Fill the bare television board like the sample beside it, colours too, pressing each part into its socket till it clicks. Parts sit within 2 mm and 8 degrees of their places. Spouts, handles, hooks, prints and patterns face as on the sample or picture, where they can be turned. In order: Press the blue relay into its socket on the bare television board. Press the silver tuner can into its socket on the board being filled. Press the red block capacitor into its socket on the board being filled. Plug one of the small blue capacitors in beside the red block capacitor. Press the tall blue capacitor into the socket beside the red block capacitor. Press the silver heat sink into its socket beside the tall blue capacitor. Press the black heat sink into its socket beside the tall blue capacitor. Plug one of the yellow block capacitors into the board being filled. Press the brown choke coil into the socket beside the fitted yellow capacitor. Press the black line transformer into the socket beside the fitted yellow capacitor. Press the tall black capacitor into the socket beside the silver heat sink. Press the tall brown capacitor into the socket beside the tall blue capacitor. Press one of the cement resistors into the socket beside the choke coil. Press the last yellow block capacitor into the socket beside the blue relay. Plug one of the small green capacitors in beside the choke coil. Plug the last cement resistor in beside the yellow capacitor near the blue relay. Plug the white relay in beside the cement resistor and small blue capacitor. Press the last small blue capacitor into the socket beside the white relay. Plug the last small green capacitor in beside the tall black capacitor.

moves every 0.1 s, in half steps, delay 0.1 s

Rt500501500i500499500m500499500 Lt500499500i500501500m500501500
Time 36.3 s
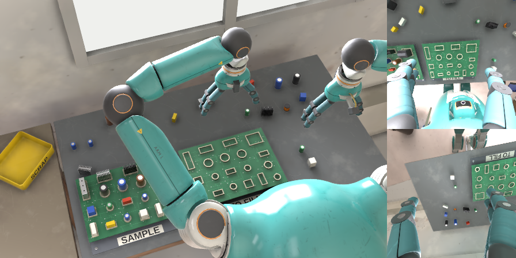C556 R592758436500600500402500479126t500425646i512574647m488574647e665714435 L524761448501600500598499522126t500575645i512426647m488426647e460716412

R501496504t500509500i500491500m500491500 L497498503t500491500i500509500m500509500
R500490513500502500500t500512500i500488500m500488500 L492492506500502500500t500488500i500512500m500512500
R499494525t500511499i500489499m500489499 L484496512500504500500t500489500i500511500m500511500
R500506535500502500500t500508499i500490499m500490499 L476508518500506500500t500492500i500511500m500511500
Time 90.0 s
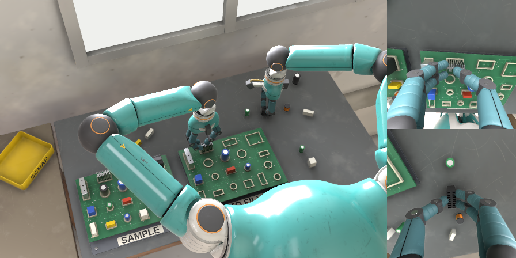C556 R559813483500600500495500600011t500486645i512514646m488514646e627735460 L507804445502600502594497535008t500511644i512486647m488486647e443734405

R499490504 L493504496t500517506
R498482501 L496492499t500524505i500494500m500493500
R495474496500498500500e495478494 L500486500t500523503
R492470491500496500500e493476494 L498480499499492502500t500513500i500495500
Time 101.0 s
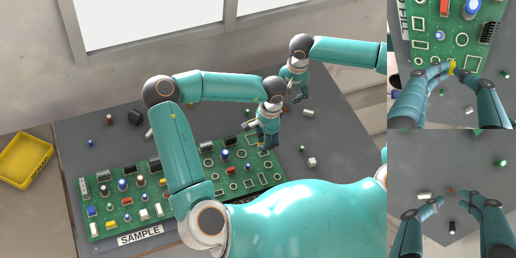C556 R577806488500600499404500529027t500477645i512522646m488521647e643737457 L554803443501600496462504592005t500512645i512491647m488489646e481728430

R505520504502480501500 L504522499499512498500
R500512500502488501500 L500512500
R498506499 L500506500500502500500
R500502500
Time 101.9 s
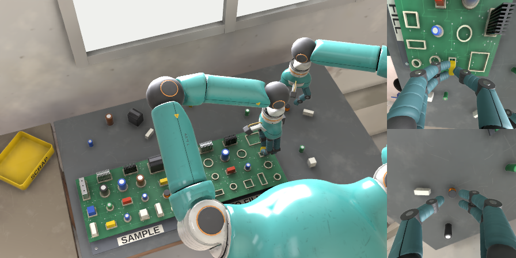C556 R577810489500600500402500519027t500477645i512522646m488521647e644738457 L554806443501600496465504594005t500511645i512490647m488489646e482731431

R500516500 L500512500499490502500
R500520500t500504500i500496500m500496500 L502514501499492502500
R500520500t500505500m500495500 L502516501500494500500
R500518500i500496500m500495500 L500516500e502500501
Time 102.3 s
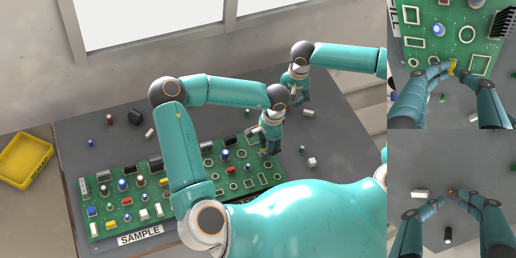C556 R577814489500600500402500519022t500480645i512519646m488519647e644740457 L555809443500600496460504591005t500512645i512491647m488489646e483732432

R500514500t500505500i500495500m500495500 L498520499
Rt500504500m500496500 L500522500
R500502500t500502499i500498499m500498499 L500528500
Rt500509496i500493497m500492497 L500532500t500473485m500521490
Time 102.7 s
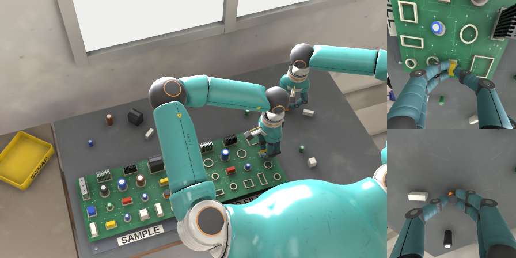C556 R577815488500600500402500519013t500485645i512515646m488514647e644741458 L555811443501600496459504591004t500511645i512491646m488489646e483732432

Rt500514494i500490496m500488496 L500534500
R501502502t500511496m500491497
Rt500511496m500491497
hold
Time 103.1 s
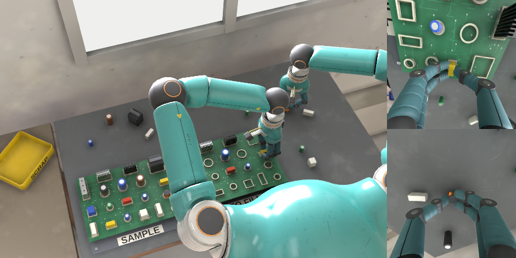C556 R577815488500600500402500519009t500487644i512513645m488512646e644741458 L555811443501600497459504591004t500511644i512490646m488489646e483732432

Rt500510496i500492498m500492497
Ri500493498
R501502504
Rt500508497m500493498
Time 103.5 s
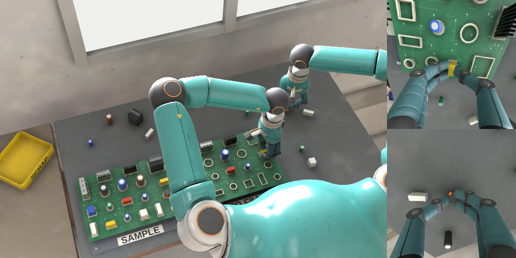C556 R577815488500600500402500519009t500487644i512513646m488512646e644741458 L555811443501600497459504591004t500511644i512490646m488489646e483732432

R501502504i500494498
hold
Rt500508497m500494498
Rt500507497
R501496502t500512495i500491497m500490496 L498520499t500486494i500512496m500511496
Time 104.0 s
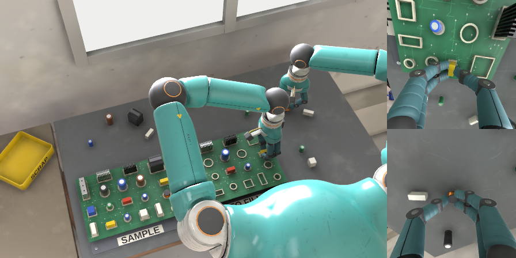C556 R577815489500600500402500519009t500487645i512513646m488512646e644741458 L555811443501600497459504591004t500511644i512490646m488489646e483732432

R499486502t500516492i500488495m500487494 L498506499t500499500i500501500m500501500
R497474497500498500500t500517492i500487495e499482496 L499500498t500501500i500499500m500499500
R495466488500496500500t500517492i500486494m500486494e502476494 L499500498t500502500i500498500m500498500
R492464477500496500500t500517492 Lt500503499i500497499m500497499
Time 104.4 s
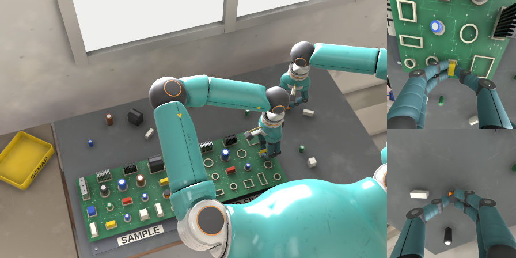C556 R577812488500600500402500518008t500487644i512512646m488512646e644738457 L555811443501600496459504591008t500513645i512488647m488487646e483732432

R488468469500496500500 L500500500t500506500i500492500m500494500
R488478465500496500500 L500490500t500507500i500493500
R486482464499494502500 L500472500t500505501
R486482462 L486458504502504501500
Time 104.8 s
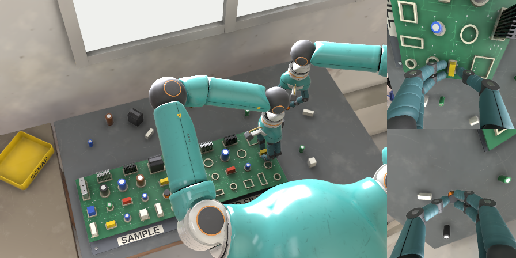C556 R575806481500600501401499515008t500487644i512512646m488512646e645735456 L555809442501600496460504591021t500519645i512481647m488482646e483731431

R487484461499496502500 L465450512502512501500
R485488460500496500500 L442452520500518500500t500509500i500491500m500491500
R482490461498494499500 L421462526500522500500t500512500i500488500m500487500
R483490459498494501500e494488498 L410472529500522500500
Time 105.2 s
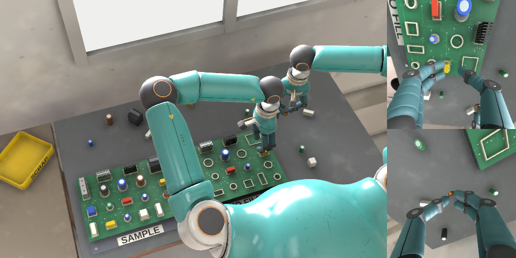C556 R572802473499600501401499512007t500487644i512512646m488512646e644733456 L545799446500600497469503595032t500525645i512476647m488477646e472727426

R485490460499496502500e497486497 L407480531500522500500m500494500
R487492461500496500500e496490499 L407484531500522500500
R485494458500494500500e494492500 L407486531501524502500
R484494457499494502500e492490500 L407490533502524501500
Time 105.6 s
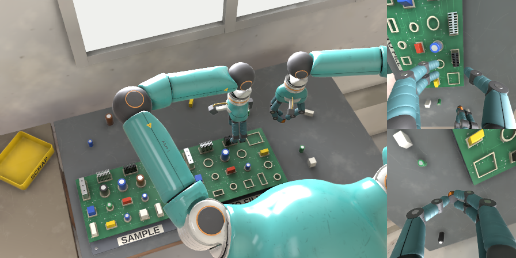C556 R569800464498600500400498508007t500487644i512512646m488512646e643731455 L525795452500600497485503599047t500533645i512469647m488468646e458728417

R484494457499496502500 L405492532500522500500
R485496460500496500500 L405492532500522500500
R485496460500496500500 L405494532502524501500
R485496460499496502500 L407496533502524501500e468506467
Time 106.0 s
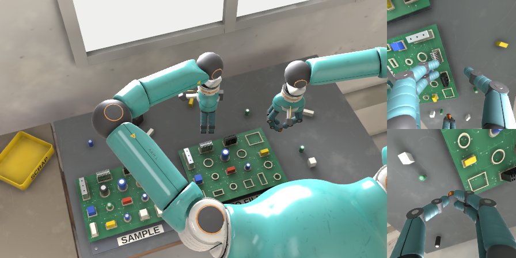C556 R565799455497600501400497504007t500487644i512512646m488512646e641729455 L504793459500600498502502600047t500533645i512468647m488468646e448731409

R485498458498494501500 L407498533502522501500e472504469
R485500458498494501500 L407498533502522501500e478508477
R483500459499496502500 L405502532500524500500e480508477
R483502459500496500500 L405504532500524500500e484512485
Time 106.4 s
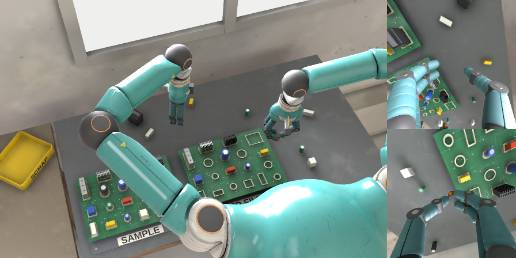C556 R562799446496600500400496501007t500487644i512512646m488512646e637728456 L484792466500600499519501598047t500533645i512468647m488468646e443732403

R485504458500494500500 L405506532502522501500e486516490
R485508458 L407512533502522501500e490512491
R485512460499496502500 L407520531502524501500e494518500
R486516464499494502500 L420526528502524501500e496520501
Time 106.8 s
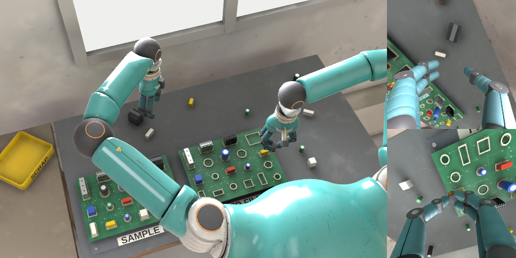C556 R559800437496600500400496498007t500487644i512512646m488512646e632727457 L463794473500600499535501594047t500533645i512468647m488468646e441735402

R490524472499494502500 L444534519502524501500
R495526482 L469532512502522501500
R498522491500496500500 L488524505500518500500
R499516498 L498514501500514500500
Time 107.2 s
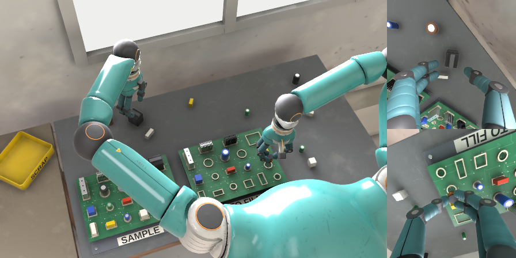C556 R557805432495600500400495494007t500487644i512512646m488512646e628730458 L452801476500600500550500586047t500533645i512468647m488468646e440739403

R500510500 L500508500
hold
hold
Ri500485493
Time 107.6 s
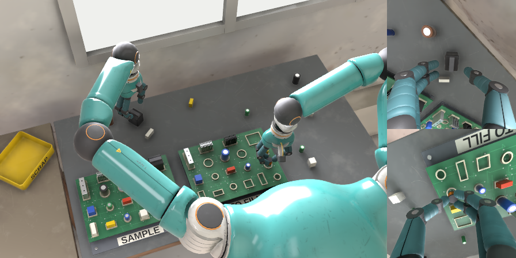C556 R557806432495600500400495493007t500487644i512512646m488512646e628731458 L452802476500600500554500584047t500533645i512468647m488468646e440740403

hold
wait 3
R499500498
hold
hold
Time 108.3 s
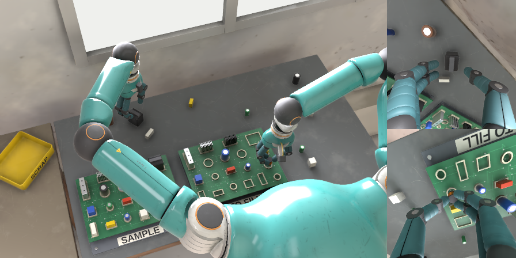C556 R557806431495600500400495493007t500487644i512512645m488512646e627731458 L452802476500600500554500584047t500533645i512468647m488468646e440740403

hold
R500502500502500499500 L500508500
R500506500 L499516502500502500500
R498510499503500497500 L499526502
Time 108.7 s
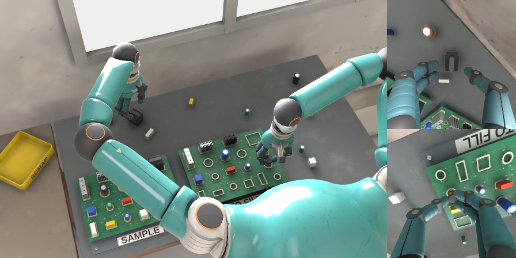C556 R557807431496600501400496493007t500487644i512512645m488512646e627730458 L452804477500600500555500584047t500533645i512468647m488468646e440740403

R499514498503500497500 L499532502t500496500i500504500m500504500
R500514500502500499500 L500534500t500495500i500505500m500505500
R500512500t500513494i500489495m500490496 L502528501t500495500i500505500
R500508500t500504499i500496499m500496499 L502518501t500495500i500505500m500504500
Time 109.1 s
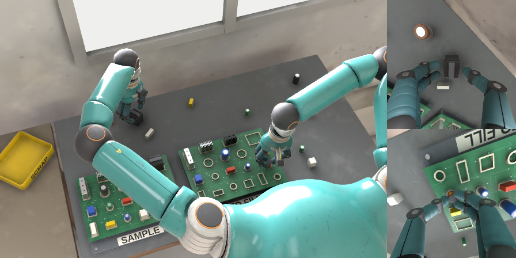C556 R557809431497600503400497493007t500487644i512512645m488512646e625732459 L452810477500600500555500584039t500528645i512473647m488472646e440743403

Rt500499500i500501500m500501500 L500512500t500495500i500505500m500504500
R500506500t500498500i500503501m500503500 Lt500495500i500505500m500504500
Rt500497500i500505501m500504500 Lt500495500i500505500m500504500
R498504499t500497499i500505500m500504500 Lt500501500i500500499m500501500
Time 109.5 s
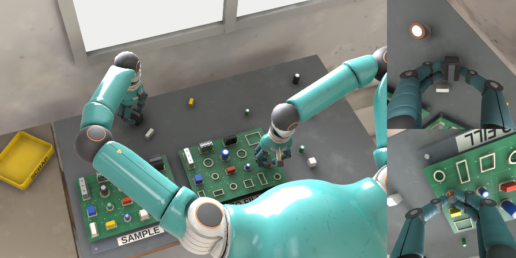C556 R557810431497600502400497493013t500484645i512514646m488514646e625732459 L452812477500600500555500584031t500524646i512476647m488476646e440744403

R496498499m500503500e494492498 Lt500493498i500506498m500505499
R498490499t500499500i500501500 Lt500485494i500512496m500511497
R500484500 Lt500479492i500517495m500515495
R500480500t500499500i500500501m500502500 Lm500515495
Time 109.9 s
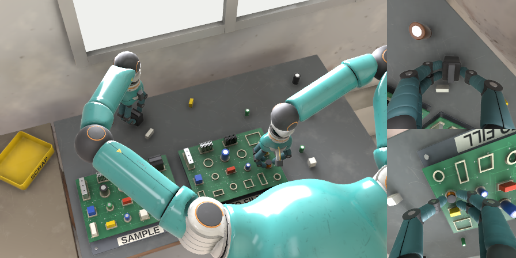C556 R556809431497600502400497493018t500482644i512517646m488517646e624730459 L452812477500600500555500584028t500522645i512477646m488477646e440743404

R498480499t500498501i500501501 Lt500480492
R490488499499500498500i500502501 Li500516495
R480496498497500497500t500498501m500501501
R475502499497500497500
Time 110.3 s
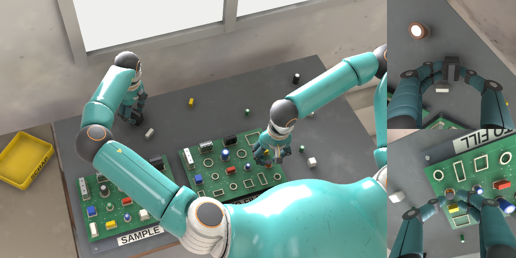C556 R554806431498600501400498493021t500480645i512518647m488519646e622729458 L452812477500600500555500584028t500522645i512477646m488477646e440743404

R479508500497500497500i500501500
R488516498
R496522499
R500524500
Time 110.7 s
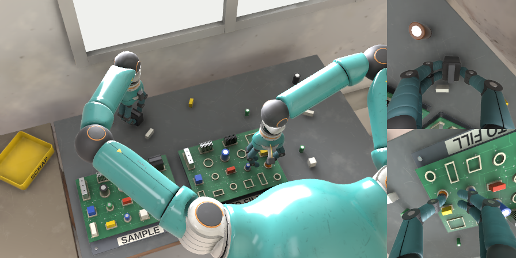C556 R551808431500600500400500493022t500480645i512519647m488519647e618731459 L452812477500600500555500584028t500522645i512477646m488477646e440743404

R500530500
R500528500
hold
Rt500498503
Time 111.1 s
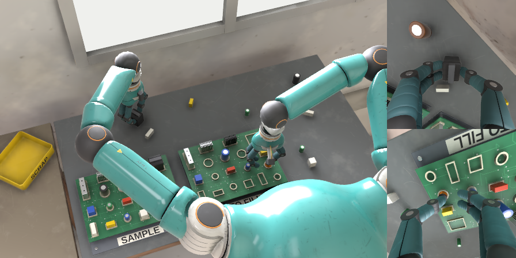C556 R552808431501600501400501493021t500481643i512519647m488519647e618731459 L452812477500600500555500584028t500522645i512477646m488477646e440743404

hold
Rt500497504
hold
Rt500497504
L499498504
hold
Rt500496504
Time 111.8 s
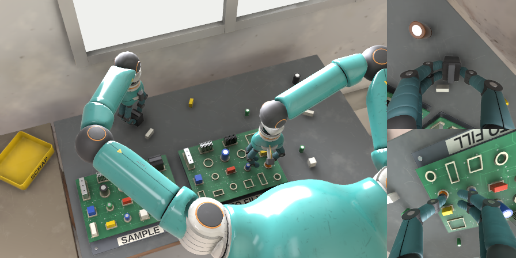C556 R552808431502600501400502493022t500480645i512519647m488519647e617731459 L452812477500600500555500584028t500522645i512477646m488477646e440743404

hold
hold
R500512500t500496503 L500482500t500474489i500521493m500520493
R500496500t500493503i500503500m500503500e509490497 L506464500t500473487i500522492m500521492
R503480503t500490502i500505500m500505500e514484494 L528450496500492500500t500473487i500523492
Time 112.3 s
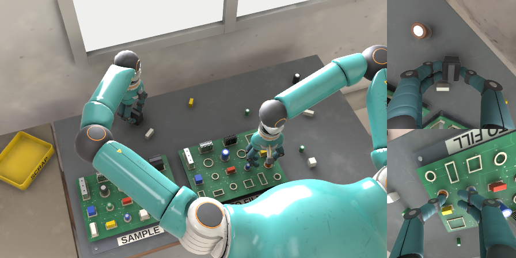C556 R551807431501600500400501493025t500478648i512520647m488520647e617730459 L453809477500600500555500584028t500522645i512477646m488477646e440742403

R508466509t500492500 L554444487500484500500
R516458532t500499498 L576448483500480500500
R525460557t500503497 L587462480500478500500
R535468579 L594472480498478499500
